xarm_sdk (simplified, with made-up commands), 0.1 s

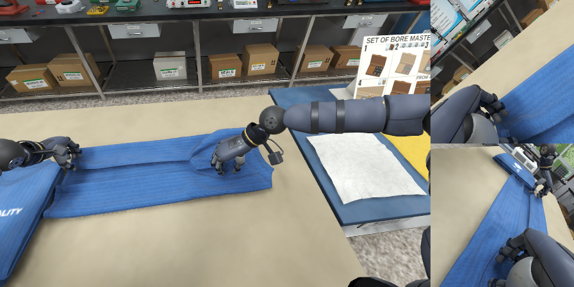R 454 -87 35, 0 4 -100, 3 100 4, 25, tips 17 23 125, 21 62 125, 4 62 124, -12 63 121, -28 66 109. L 559 413 30, 9 0 -100, -100 -1 -9, 32, tips 17 -19 126, 21 -67 126, 5 -64 125, -12 -62 122, -28 -64 109. Base. Head -7 49. Camera 128 -9 544, 66 -8 -75, -12 -99 0
right.set_servo_cartesian([453.8, -86.7, 34.7, 177.8, -0.3, 178.3])
right.set_gripper_position(221)
right.move_thumb(16.9, 22.5, 125.3)
right.move_index(21.1, 62.4, 125.2)
right.move_middle(4.4, 62.4, 124.1)
right.move_ring(-12.5, 63.2, 121.5)
right.move_little(-27.7, 65.5, 109.4)
left.set_servo_cartesian([558.7, 412.7, 30.5, -175.0, 0.1, -89.2])
left.set_gripper_position(282)
left.move_thumb(16.9, -18.7, 125.7)
left.move_index(21.3, -67.4, 126.0)
left.move_middle(4.8, -63.7, 124.8)
left.move_ring(-12.3, -62.3, 121.9)
left.move_little(-27.9, -64.5, 109.3)
base.move(0.0, 0.0, 0.0)
head.move(-6.9, 48.7)

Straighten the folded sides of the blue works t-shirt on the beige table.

right.set_servo_cartesian([453.1, -86.5, 35.1, 177.8, -0.3, 178.7])
right.set_gripper_position(227)
right.move_thumb(15.1, 27.2, 124.0)
right.move_index(21.1, 69.0, 125.2)
right.move_middle(3.4, 68.0, 123.7)
right.move_ring(-12.4, 66.7, 121.5)
right.move_little(-27.7, 68.6, 109.4)
left.set_servo_cartesian([556.4, 412.1, 31.3, -175.8, -0.1, -89.2])
left.set_gripper_position(248)
left.move_thumb(15.1, -24.9, 124.6)
left.move_index(21.3, -66.4, 125.5)
left.move_middle(5.1, -65.8, 124.5)
left.move_ring(-12.3, -67.3, 121.9)
left.move_little(-27.9, -69.2, 109.3)
head.move(-6.8, 48.7)
